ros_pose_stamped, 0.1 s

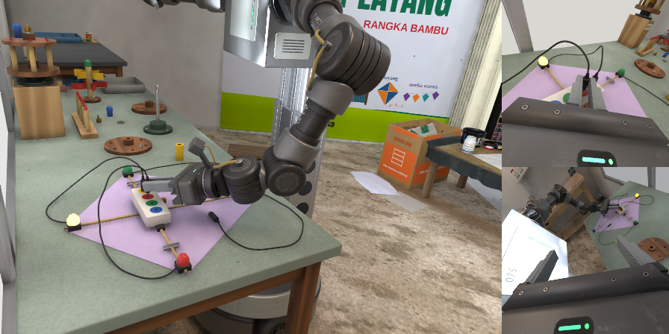R 328 -86 429, -9 91 -41, 91 -9 -41, 110. L 490 432 64, 76 -60 -25, -62 -79 -1, 12. Camera 599 1159 431, -38 -83 -40, -92 39 8
right_pose: {position: {x: 0.3277, y: -0.0857, z: 0.4291}, orientation: {x: -0.692, y: -0.476, z: -0.263, w: 0.475}}
right_gripper: {position: 0.1100}
left_pose: {position: {x: 0.4902, y: 0.4324, z: 0.0636}, orientation: {x: 0.746, y: -0.260, z: 0.580, w: 0.198}}
left_gripper: {position: 0.0116}

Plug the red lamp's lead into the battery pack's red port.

right_pose: {position: {x: 0.3274, y: -0.0857, z: 0.4292}, orientation: {x: -0.692, y: -0.476, z: -0.263, w: 0.475}}
left_pose: {position: {x: 0.4902, y: 0.4329, z: 0.0551}, orientation: {x: 0.746, y: -0.260, z: 0.581, w: 0.198}}
left_gripper: {position: 0.0005}
